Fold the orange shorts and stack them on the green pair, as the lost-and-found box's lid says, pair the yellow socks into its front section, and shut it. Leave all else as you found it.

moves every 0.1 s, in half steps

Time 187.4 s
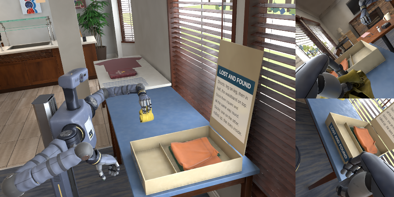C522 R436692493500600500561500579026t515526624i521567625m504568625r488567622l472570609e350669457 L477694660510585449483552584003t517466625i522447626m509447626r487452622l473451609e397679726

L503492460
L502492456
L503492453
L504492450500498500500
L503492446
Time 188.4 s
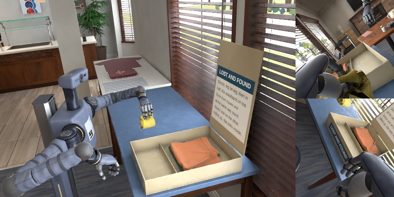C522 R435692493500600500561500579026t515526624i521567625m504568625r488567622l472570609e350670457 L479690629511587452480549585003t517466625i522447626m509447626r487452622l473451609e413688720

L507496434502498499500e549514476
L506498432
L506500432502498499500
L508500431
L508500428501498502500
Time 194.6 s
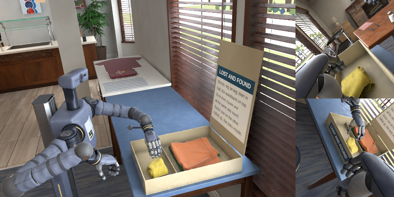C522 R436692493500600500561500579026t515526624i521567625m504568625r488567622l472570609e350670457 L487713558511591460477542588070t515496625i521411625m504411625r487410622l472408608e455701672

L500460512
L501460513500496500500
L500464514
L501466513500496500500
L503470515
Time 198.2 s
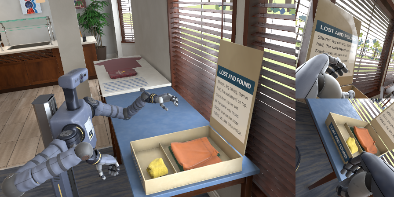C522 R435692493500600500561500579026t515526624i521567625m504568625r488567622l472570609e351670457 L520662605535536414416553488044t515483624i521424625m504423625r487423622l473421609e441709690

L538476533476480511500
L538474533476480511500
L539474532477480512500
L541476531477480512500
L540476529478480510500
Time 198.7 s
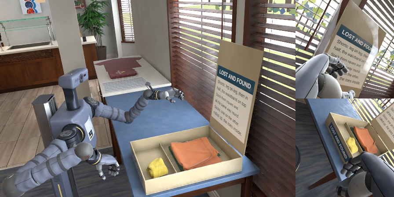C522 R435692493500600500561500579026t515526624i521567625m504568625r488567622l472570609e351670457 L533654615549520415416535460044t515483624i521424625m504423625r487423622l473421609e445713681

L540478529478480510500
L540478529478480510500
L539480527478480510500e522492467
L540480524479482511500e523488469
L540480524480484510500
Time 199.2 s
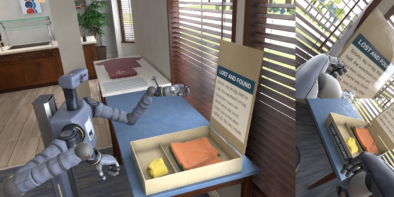C522 R435692493500600500561500579026t515526624i521567625m504568625r488567622l472570609e351670457 L544648622562509422422516440044t515483624i521424625m504423625r487423622l473421609e450712671

L539482523482484509500
L539482523482484509500
L537484521481484507500
L534486519483484506500
L532486517484486508500e517472486
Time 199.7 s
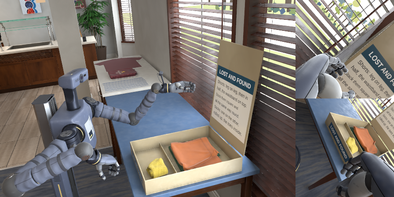C522 R436692493500600500561500579026t515526624i521567625m504568625r488567622l472570609e351670457 L555643628572502431431499428044t515483624i521424625m504423625r487423622l473421609e456707661

L531486515485488507500e516466502
L528486518487488506500e513470499
L527490516487488506500e513472499
L524492511489490505500e510474505
R500500500 L514494507495494503500e506482506
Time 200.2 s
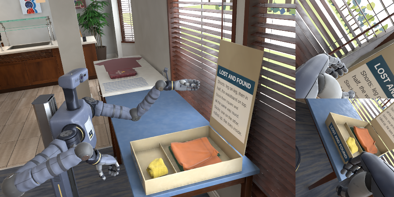C522 R436692493500600500561500579026t515526624i521567625m504568625r488567622l472570609e350670457 L563640633579498438439486422044t515483624i521424625m504423625r487423622l473421609e459699662

hold
hold
hold
L508500502
L517500504498500501500
L524500504
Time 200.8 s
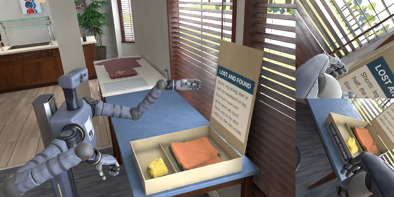C522 R436692493500600500561500579026t515526624i521567625m504568625r488567622l472570609e350670457 L565640633579499439439486422044t515483624i521424625m504423625r487423622l473421609e460697662

L528500503
L532502505
L537502505e507472507
L539500506e507464515
L540502507
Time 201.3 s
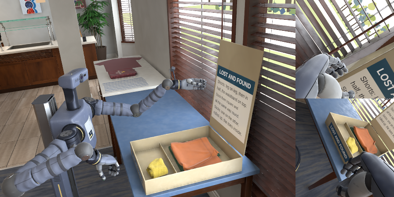C522 R436692493500600500561500579026t515526624i521567625m504568625r488567622l472570609e350670457 L575640634579498439439485422044t515483624i521424625m504423625r487423622l473421609e462690662

L542504506499500503500
L544502502
L546502501
L543504501
L537502498
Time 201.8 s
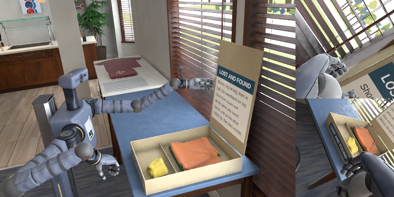C522 R436692493500600500561500579026t515526624i521567625m504568625r488567622l472570609e350670457 L587641635579499438439484422044t515483624i521424625m504423625r487423622l473421609e466679656

L528500492
L521500484
L515498479
L511498476
L506498477
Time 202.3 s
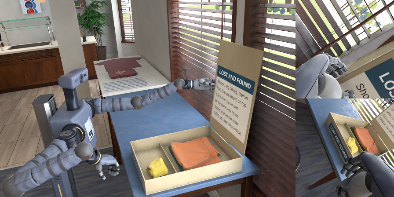C522 R436692493500600500561500579026t515526624i521567625m504568625r488567622l472570609e350670457 L592641631579499438439485422044t515483624i521424625m504423625r487423622l473421609e467671649

L503498486
hold
hold
hold
hold
L494500499501502497500t500496500i500504500m500504500r500504500l500504500
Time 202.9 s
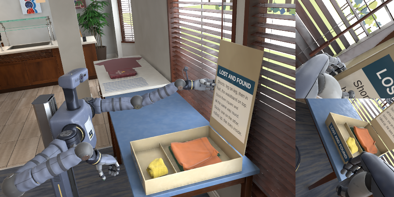C522 R436692493500600500561500579026t515526624i521567625m504568625r488567622l472570609e350670457 L593641628579499439439485422044t515483624i521424625m504423625r487423622l473421609e467670648

L489500498501504494500t500495500i500505500m500505500r500505500l500505500
L486500500503504493500t500495500i500505500m500505500r500505500l500505500
L482496498503506493500t500496500i500505500m500505500r500505500l500499500
L481496496502506492500t500496500i500504500m500505500r500505500l500498500
L478494495503508491500t500499500i500501500m500501500l500501500
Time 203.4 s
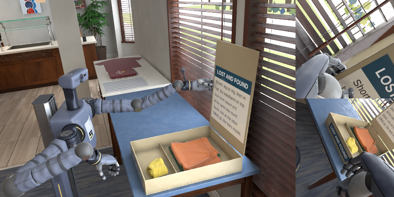C522 R436692493500600500561500579026t515526624i521567625m504568625r488567622l472570609e351670457 L589640627576496435435490425030t515476624i521431625m504431625r487431622l472423609e466678652

L475494495505508490500t500491498i500505499m500502499r500506500l500501500
L472492494504508488500t501480494i500511497m500505498r500501500e492528529
L471490492504510488500t502475492i499514496m500507498l500501500
L468490495504510488500t502483495m500506499r500498500
L467490493506510487500t499515505i500491503m500497502l500506500
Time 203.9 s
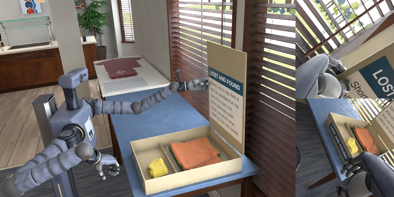C522 R436692493500600500561500579026t515526624i521567625m504568625r488567622l472570609e350669457 L581638625570491429428500430004t516458620i520440623m504438623r487433622l472425609e464686659

L464484492507512486500t499520506i501490503l500505500
L460482493507512486500t500522505i501490503
L459486491507512486500t500507501i501497500
L457486489507512486500t500499499i500501499
L456486490509512485500t500496499
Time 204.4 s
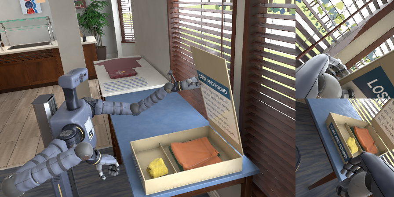C522 R435692493500600500561500579026t515526624i521567625m504568625r488567622l472570609e350669457 L570634623560487421423515439031t514478625i521431626m504433626r487432622l472430609e461691668

L452488488509514485500t501495499i500502500
L447486489509514485500i500501500
L446488487511514484500
L444490486511514484500t501497500
L441492486511514484500e476496551
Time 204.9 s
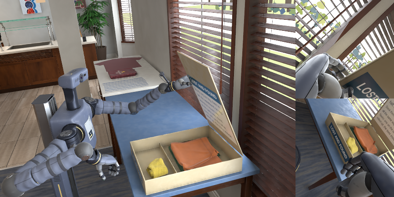C522 R436692493500600500561500579026t515526624i521567625m504568625r488567622l472570609e350669457 L555631619548487413419533451027t515475624i521433625m504433626r487432622l472430609e455694679

L441494486512512482500e476492551
L439498487514512484500t501497499e475490550
L438502485514514484500
L436508486515514483500
L438512485515512483500
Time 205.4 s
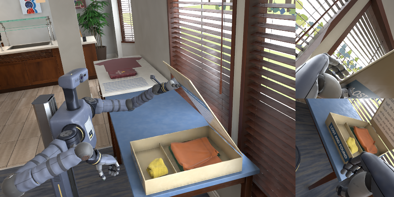C522 R436692493500600500561500579026t515526624i521567625m504568625r488567622l472570609e351670457 L539631615536491407421549464026t515474624i521433625m504433626r487432622l472430609e448692692

L438518485515512483500
L441524486515512483500
L444528486516512485500
L446534487516512485500t501497500
L450538489516510485500
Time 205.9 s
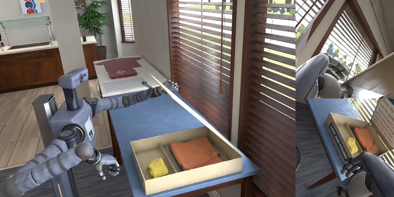C522 R436692493500600500561500579026t515526624i521567625m504568625r488567622l472570609e351670457 L520639610525502403427566483026t515474624i521433625m504433626r487432622l472430609e440689703

L455542489518510484500
L457544489518510484500
L459546491516508485500
L461546492516508485500
L464546492519508485500t501496499
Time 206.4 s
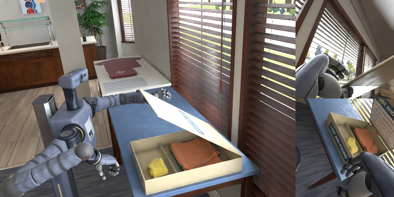C522 R436692493500600500561500579026t515526624i521567625m504568625r488567622l472570609e351670457 L508653607518514403437578500027t515475625i521433625m504433626r487432622l472430609e433686709

L465546494519506485500t501495499
L468548495517506486500
L471548495517506486500t501495499
L473548496517506486500
L475548495516504487500t501495499
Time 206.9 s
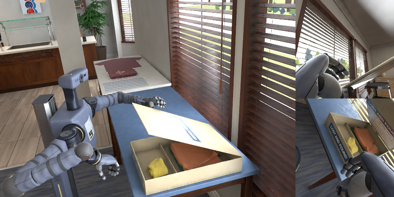C522 R436692493500600500561500579026t515526624i521567625m504568625r488567622l472570609e351670457 L499667605515528405448584516026t515474625i521433625m504433626r487432622l472430609e428684713

L476546496517504489500
L479546497517504489500
L481546496517504489500
L483544496517502489500t500495499
L484542498514502489500
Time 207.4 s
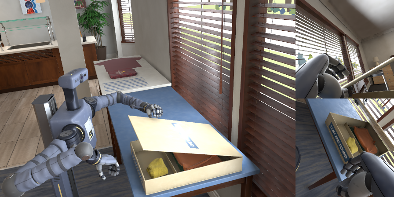C522 R436692493500600500561500579026t515526624i521567625m504568625r488567622l472570609e351670457 L493680604516540410458585531026t516473624i521433625m504433626r487432622l472430609e426684715

L484542498513502491500
L487540499513502491500
L490536499513502491500
L490534499512500492500t499497499
L492530498510500493500
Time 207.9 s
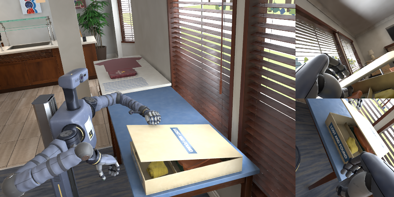C522 R436692493500600500561500579026t515526624i521567625m504568625r488567622l472570609e351670457 L490692603519549415466585541024t516472624i521433625m504433626r487432622l472430609e425686715

L492530498510500493500
L493526500508500495500t499498500
L496524500507500496500
L496520500507502496500
L496516500507500496500t500498499
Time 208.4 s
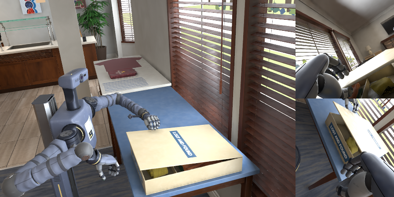C522 R436692493500600500561500579026t515526624i521567625m504568625r488567622l472570609e351670457 L489700603522554419470583547026t515473625i521433625m504433626r487432622l472430609e424687715

hold
hold
hold
L498502501
L498506501502502499500
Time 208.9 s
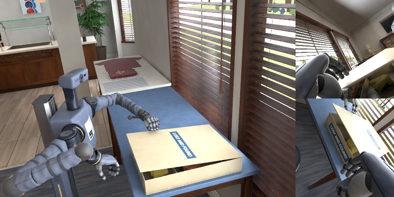C522 R436692493500600500561500579026t515526624i521567625m504568625r488567622l472570609e351670457 L488701603523555420471583549026t515474624i521433625m504433626r487432622l472430609e424687715

L498508501502502496500
L498510501502500496500
L498512501501500497500t500496500
L498510501500500496500
L498510501501500494500
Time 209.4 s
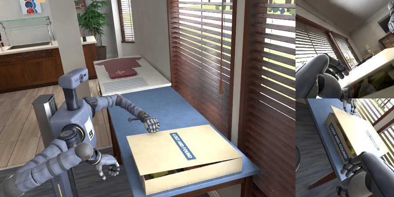C522 R436692493500600500561500579026t515526624i521567625m504568625r488567622l472570609e351670457 L488705603525555420475583549026t515474625i521433625m504433626r487432622l472430609e423689715

L498510501502500496500
L498508501
L498506501501500497500
L498504504
L497500509
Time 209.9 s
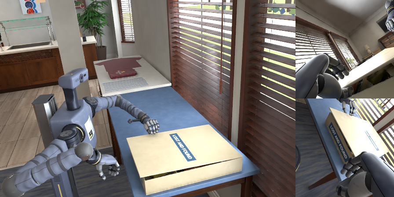C522 R436692493500600500561500579026t515526624i521567625m504568625r488567622l472570609e351670457 L488707603526555421477583550026t515473625i521433625m504433626r487432622l472430609e423691715

L498500511
L497500509
L497500509t499497499
L497500509
L497500509
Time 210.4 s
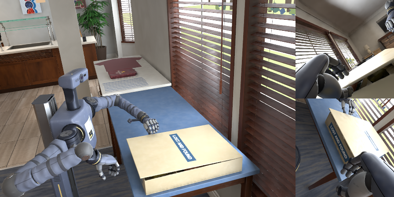C522 R436692493500600500561500579026t515526624i521567625m504568625r488567622l472570609e351670457 L487707606526555421477583550026t515474625i521433625m504433626r487432622l472430609e421690716

L497502509
L498502508t500497499
L497502507
L497502507
L497502509t500501500
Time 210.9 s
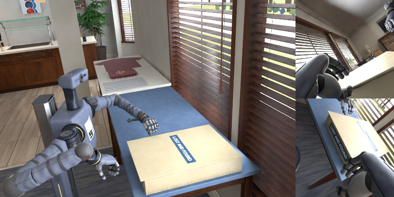C522 R436692493500600500561500579026t515526624i521567625m504568625r488567622l472570609e351670457 L486708608526555421477583550023t515471624i521433625m504433626r487432622l472430609e419690717

L497502514t500502501
L496500517t500503501
L498500511
hold
hold
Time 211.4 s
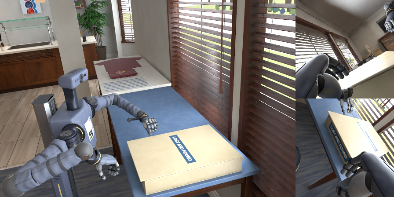C522 R435692493500600500561500579026t515526624i521567625m504568625r488567622l472570609e351670457 L486708610526555421477583550026t514474625i521433625m504433626r487432622l472430609e417689718

Rt500495500i500504500m500504500r500505500l500505500 L495496508503498501500t501504500i500496500m500496500r500496500l500497500
Rt500487500i500513500m500513500r500512500l501511500 L492492517503496501500t501512500i500488500m500488500r500488500l500488500
Rt500479500i500521500m500521500r500520500l500517500 L488488522503496501500t500520500i500480500m500483500r500481500l500480500
Rt500475500i500525500m501524500r500525500l500523496 L486486526506496501500t500525500i500475500m500475500r500475500l500480498
Rt500479500i500520500m501520500r500519500l500519495 L485484529506496501500t500522500i500481500m500479500l500485496
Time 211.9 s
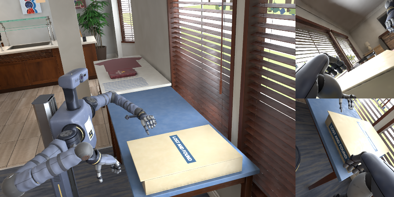C522 R435692493500600500561500579066t515507625i521588626m504588625r488588622l472588609e351670457 L484706615528558423475582552063t515492625i521413626m504415626r487413622l472410609e412685721

Rr500512499 L486484530506494501500i500488499m500486499r500487499l500490496
Rt500495500m500505500 L485484531507494503500
L482484535507494503500i500498500
L481482536506494501500
L481482536506494501500
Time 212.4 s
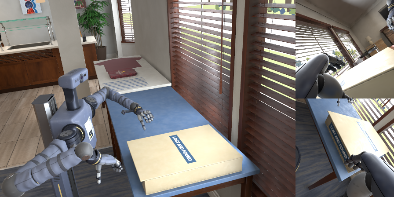C522 R436692493500600500561500579090t515494625i521599626m504599625r488599621l473600605e351670457 L479701626532563429470578555090t515506625i521401625m504401625r487400621l472400605e402677725

L483480537507494503500
L482480538508494502500
L482482538508494502500
L481482536507494503500
L482482535506492501500
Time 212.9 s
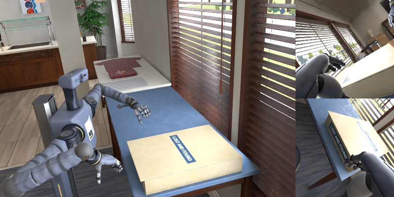C522 R435692493500600500561500579090t515494625i521599626m504599625r488599621l473600605e351670457 L474696636535568436465573558090t515506625i521401625m504401625r487400621l472400605e389669727

L484482534506494501500
L484482534506494501500
L485484531506494501500
L487486528506496501500
L487488525504496502500
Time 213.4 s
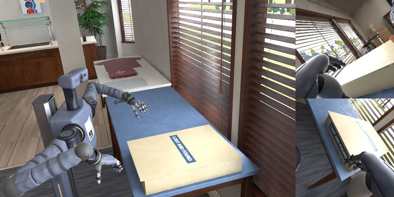C522 R435692493500600500561500579090t515494625i521599626m504599625r488599621l473600605e351670457 L470691645538572441461570560090t515506625i521401625m504401625r487400621l472400605e377664727

L489490524504496502500
L490490518504496502500
L495494510
hold
hold
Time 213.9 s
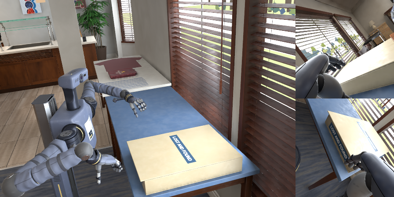C522 R435692493500600500561500579090t515494625i521599626m504599625r488599621l473600605e351670457 L468690649538573444459568560090t515506625i521401625m504401625r487400621l472400605e372661726

L500500500
hold
hold
hold
hold
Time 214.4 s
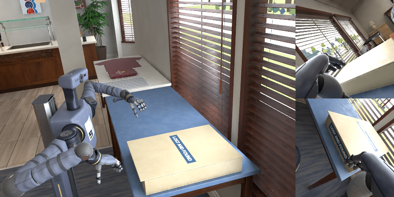C522 R435692493500600500561500579090t515494625i521599626m504599625r488599621l473600605e351670457 L468690649538573444459568560090t515506625i521401625m504401625r487400621l472400605e372661726

hold
hold
hold
hold
hold
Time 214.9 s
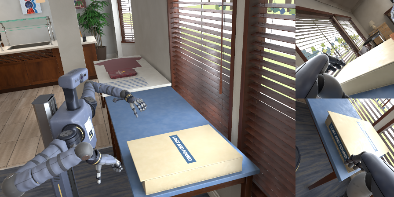C522 R435692493500600500561500579090t515494625i521599626m504599625r488599621l473600605e351670457 L468690649538573444459568560090t515506625i521401625m504401625r487400621l472400605e372661726

done
